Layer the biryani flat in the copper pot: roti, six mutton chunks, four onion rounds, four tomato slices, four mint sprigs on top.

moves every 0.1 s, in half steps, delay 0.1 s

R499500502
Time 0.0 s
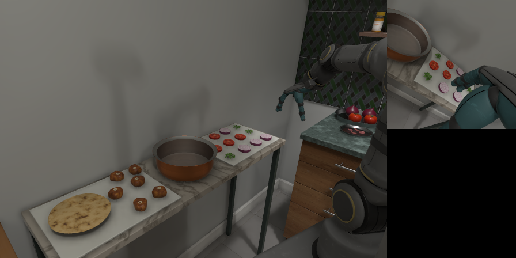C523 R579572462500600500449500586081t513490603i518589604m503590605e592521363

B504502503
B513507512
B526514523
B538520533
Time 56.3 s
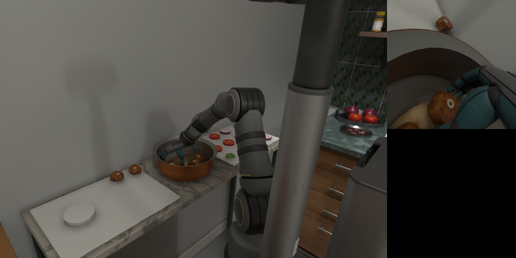C523 R481639487499600501401499516054t513505605i518573606m503572605e533553423

hold
R499484502
R499464502t499497500i500504500m500504500
R497432501500496500500
R492406499500492500500
R466402493498488499500
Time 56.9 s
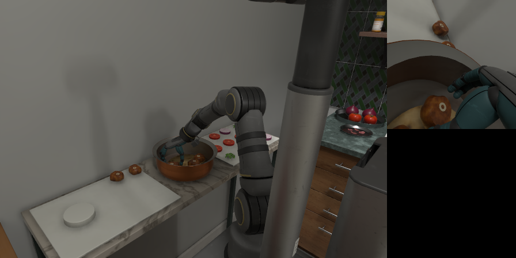C523 R481633487499600501401498515058t513504605i518575606m503575605e533552421

R434416486498488499500t500499500
R402448480498486499500
R383478476500486500500
R378498478500486500500
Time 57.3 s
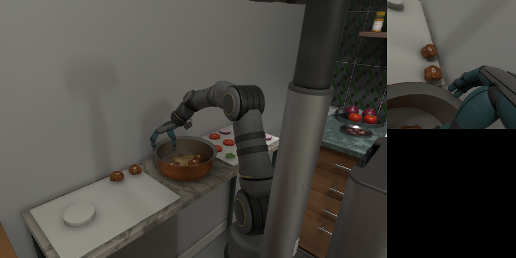C523 R471617485499600500400499508061t512503605i518576606m503576605e530551418

R384504479502488501500
R411504484502492501500
R440502488499494502500
R469500495499498502500
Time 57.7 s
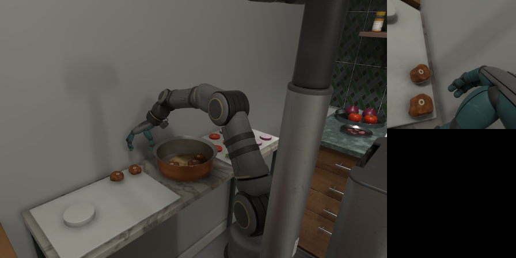C523 R450617481500600500400500500061t512502605i518576606m503576605e522556422

hold
hold
hold
R498512499
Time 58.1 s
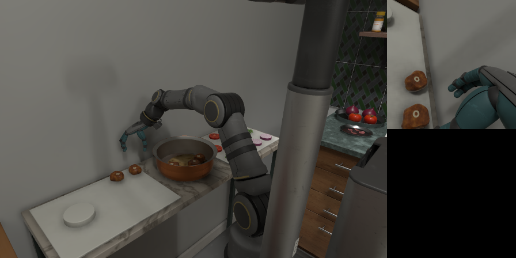C523 R446617481499600500400499499061t512502605i518576606m503576605e520557423

R496528498
R493558497
R492580499
R494584499
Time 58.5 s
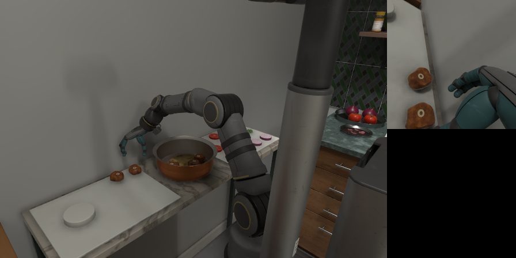C523 R445624480499600500400499499061t512502605i518576606m503576605e520558424

R498574499
R500556500
R500538500
R500520500
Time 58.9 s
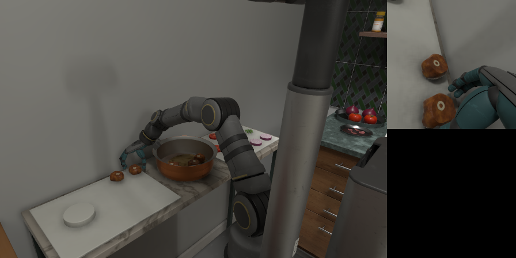C523 R445637480499600500400499499061t513502605i518576606m503576605e518562428

hold
hold
Rt500502500m500497500
Rt500508500i500494500m500492500
Rt500511500i500491500m500488500
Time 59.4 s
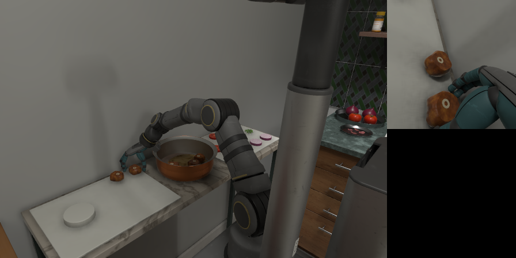C523 R444639480499600500400499499061t513503605i518576606m503576605e518562428

Rt500511500i500491500m500488500
Rt500510500i500491500m500488500
Rt500497500i500489500m500501500
Rt500501499i500499499m500499499
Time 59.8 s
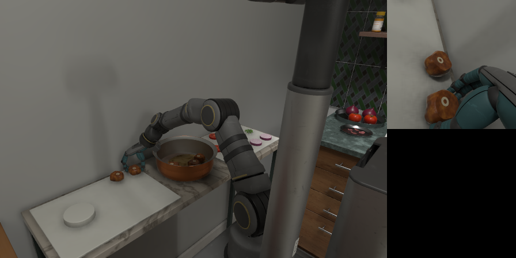C523 R444639480499600500400499499043t513511605i518567606m503565606e518562428

Rt500506499i500500499m500499498
Rm500498499
Rt500508500i500499500m500497500
Ri500497500m500496500
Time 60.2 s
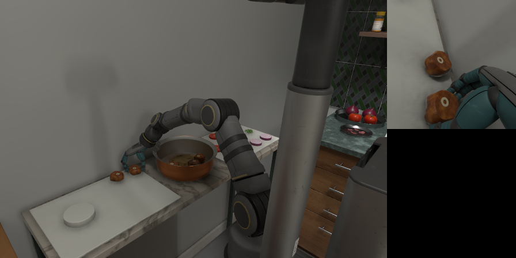C523 R444639480499600500400499499043t513510604i518567605m503565605e518562428

Rt500506500
hold
hold
R502486501
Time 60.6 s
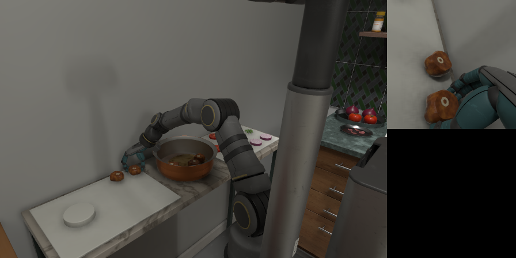C523 R444639480499600500400499499042t513511605i518567606m503565606e518562428

R505468502
R517440510500502500500
R532416517500506500500
R547402523500508500500
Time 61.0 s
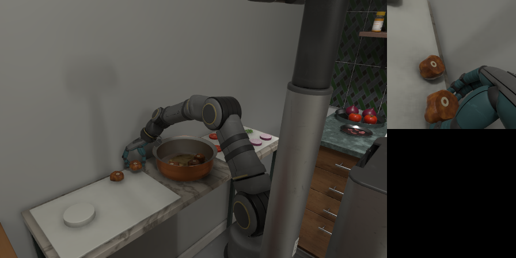C523 R446632481499600500400499500042t513511605i518567606m503565606e519561427

R560400527500510500500
R577418534500512500500
R591442541500512500500
R603476548500510500500
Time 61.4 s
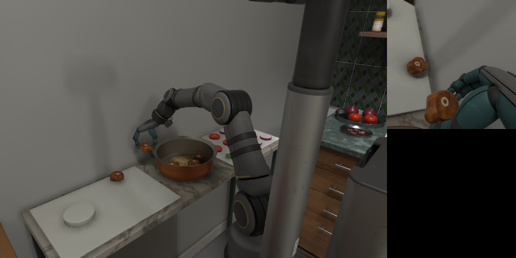C523 R458615486499600500400499506042t513511605i518567606m503565606e525555422

R611500552498510499500
R609514551498510499500
R600516547500510500500
R576512536500508500500
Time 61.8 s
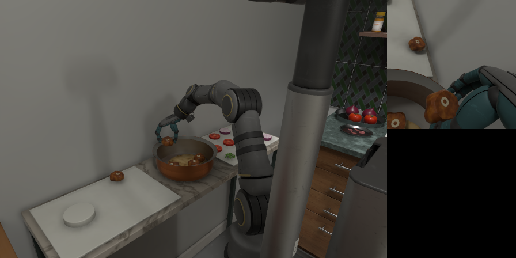C523 R478615495499600500401499513042t513511605i518567606m503565606e531553423

R552508525
R527504514501502498500
hold
hold
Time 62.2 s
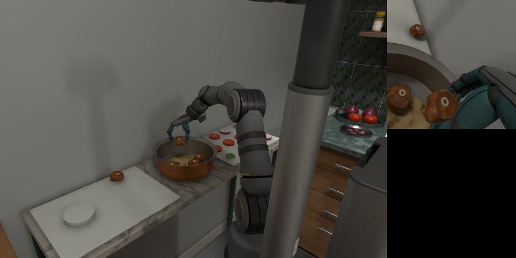C523 R487616500499600500401499516042t513511605i518567606m503565606e535554425

hold
hold
hold
R498500499
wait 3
R500512500
R500528500
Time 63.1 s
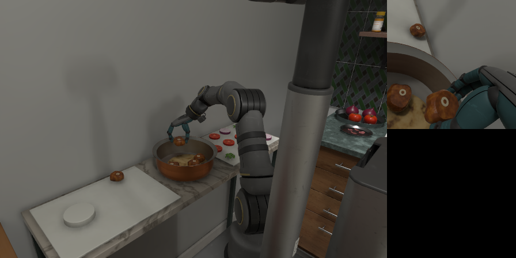C523 R487617500499600501401499516042t513511605i518567606m503565606e535554425

R500558500
R500580500
R500586500
R500576500
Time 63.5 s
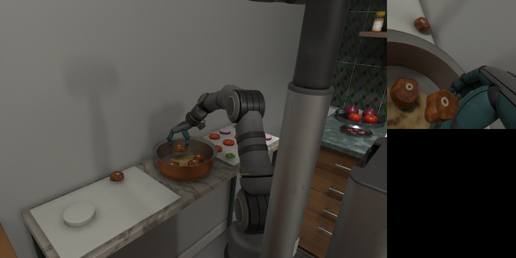C523 R487626500499600501401499516042t513511605i518567606m503565606e535556427

R500556500
R500538500t500504500i499498500m501497499
R500520500t500501500i500499500m500499500
Rt500499500i500501500m500501500
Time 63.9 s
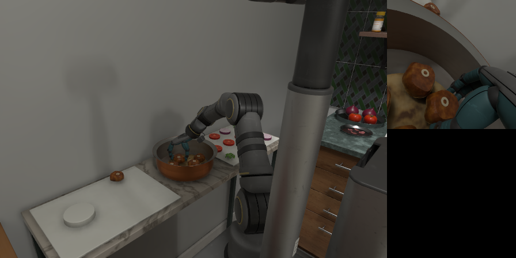C523 R487637500499600500401499516042t513511605i518567606m503565606e535559430

R500500500t500499500i500502500m500502500
Rt500498500i500503500m500502500
Rt500498500i500503500m500503500
Rt500497500m500503500
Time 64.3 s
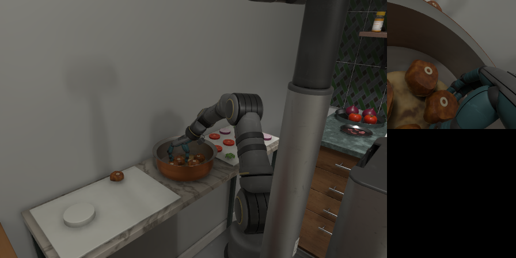C523 R487639499499600501401499516046t513509605i518568606m503566606e535559430

Rt500499500m500504500
hold
Rt500501500
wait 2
R500486500
R495468498t500497500i500504500m500503500
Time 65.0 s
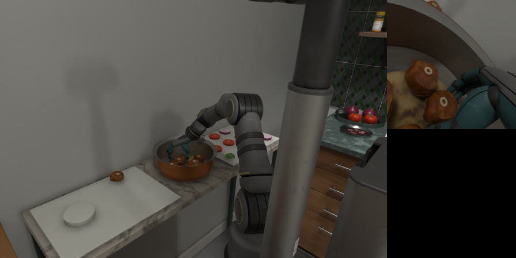C523 R487638499499600501401499516050t513508605i518570606m503571606e535559430

R475442487500494500500t500495500i500506500m500505500
R454426475500486500500
R433414464500482500500
R423416457500478500500
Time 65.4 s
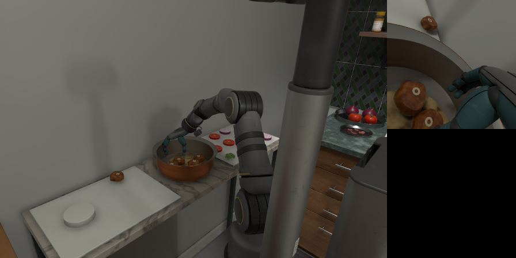C523 R481628497499600501401499511059t512504605i518576606m503575606e534556427

R411426449498478499500
R404444446498478499500
R395468440499478502500
R392490438499478502500
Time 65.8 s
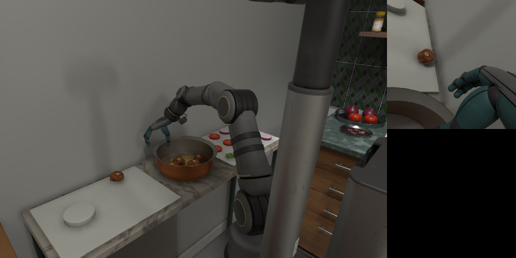C523 R465615487500600500400500497060t512503605i518576606m503576606e529555424

R390504438500476500500
R389510439500478500500
R393514441500478500500
R400514444499480502500
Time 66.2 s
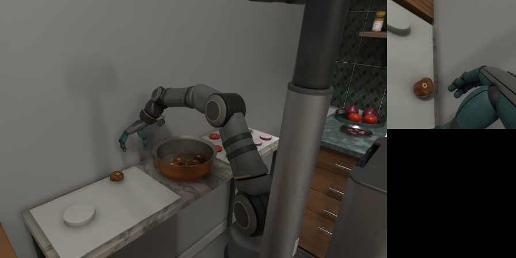C523 R444616476500600500402500483061t512503605i518576606m503576606e521557424

R423510457499484502500
R448506470499490502500
R476502485
R492500494500498500500
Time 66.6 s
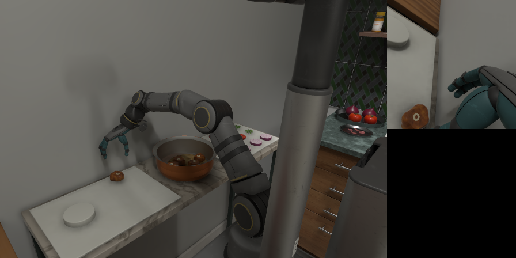C523 R431617468499600500404499473061t512503605i518576606m503576606e513562425

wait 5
R501498503
hold
hold
R502500501
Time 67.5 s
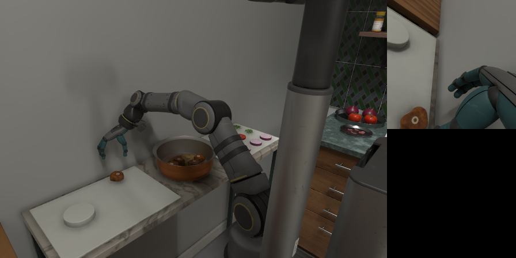C523 R430617468499600500404499473061t512503605i518576606m503576606e512563425

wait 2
R502512501
R500528500
R500558500
R500578500
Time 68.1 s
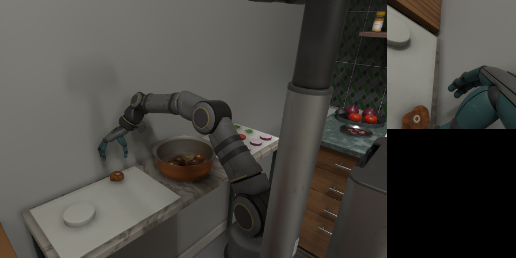C523 R431620468499600500404499473061t512503605i518576606m503576606e512563425

R500584500
R502574501
R502556501
R502538501
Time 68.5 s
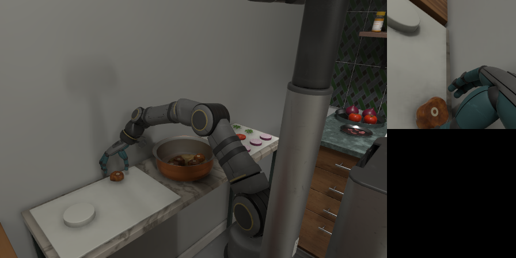C523 R430634468499600499404499473061t512503605i518576606m503576606e512566428

R500520500
hold
hold
Rt500501500i500498500m500497500
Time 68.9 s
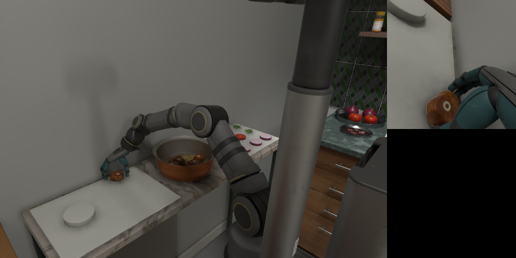C523 R431639468499600500404499473061t512503605i518576606m503576606e511568429

Rt500507500i500493500m500492500
Rt500510500i500489500m500488500
Rt500510500i500489500m500488500
Rt500510500i500489500m500487500
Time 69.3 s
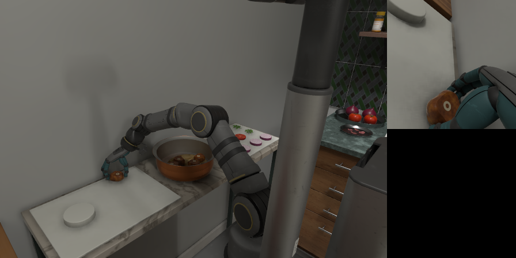C523 R431639468499600500404499473047t513509605i518569606m503567606e511568429

Rt500502499i500500499m500500499
Rt500504499i500500499
hold
Rt500507500i499497500m501498499
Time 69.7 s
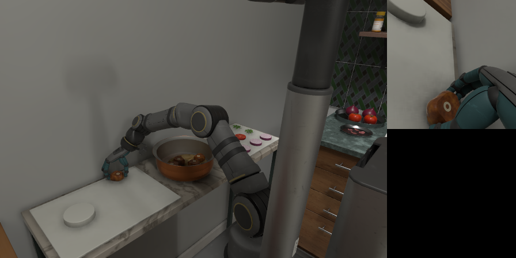C523 R431639468499600500404499473046t513509604i518568605m503566605e511568429

Ri499496500m501496500
hold
Ri500496500
R502496501
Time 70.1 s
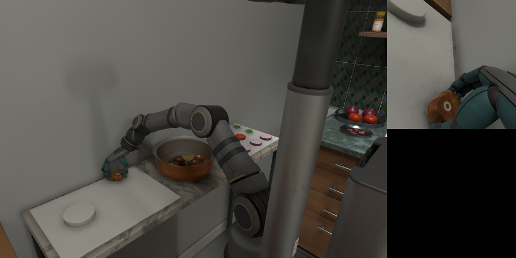C523 R431639468499600500404499473045t512509605i518567605m504566606e511568429

R502484501
R506470505
R525450518500506500500
R546434534500514500500
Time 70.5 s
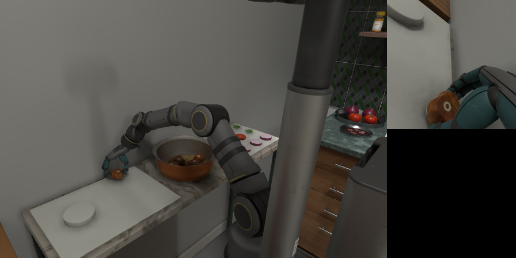C523 R431636468499600500404499473045t512509605i518567605m504565606e512567429

R567424547500520500500
R578426557500522500500
R587436561500522500500
R591448565500522500500
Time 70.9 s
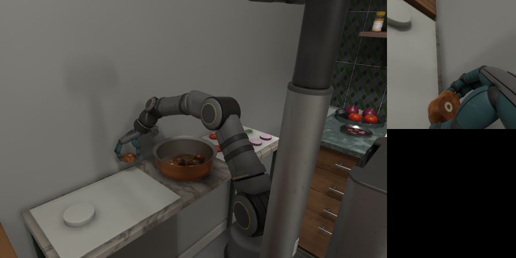C523 R443623477499600500401499485044t512509605i518567605m504565606e518561426

R596466569500524500500
R600480571500524500500
R602492572500524500500
R603496573500522500500
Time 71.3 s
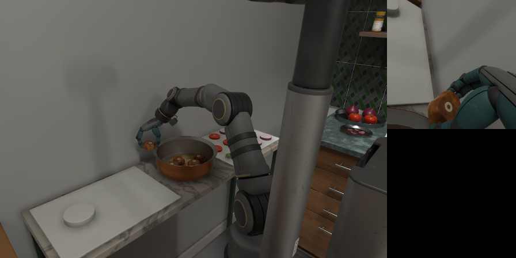C523 R461617490499600500400499500044t512509605i518567605m504565606e526557426

R601498574500522500500
R601500574500524500500
R598500570501524498500
R590500564501520498500
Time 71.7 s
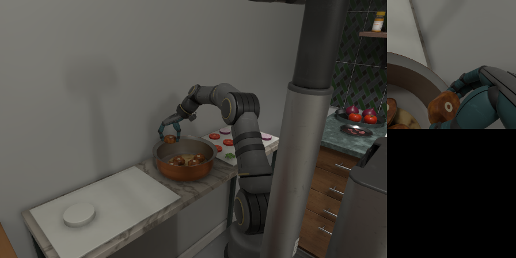C523 R480616503498600500401498515044t512509605i518567605m504565606e532558429

R570500549500516500500t501506500m499497499
R546500534500510500500
R523498517500506500500
R510498507
